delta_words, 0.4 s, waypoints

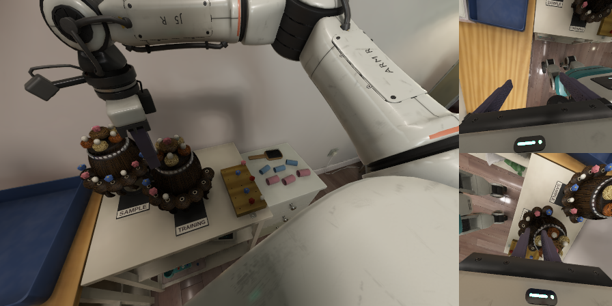R -191 281 264, -2 100 1, -51 -2 86, 30. L -333 88 -140, 0 100 0, 83 0 56, 128. Base. Head -34 45. Camera 599, 0 71 71, 100 0 0

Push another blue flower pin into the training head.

R right 82 down 6 away 37 cw 12 L right 0 tipaway 0 B500500500
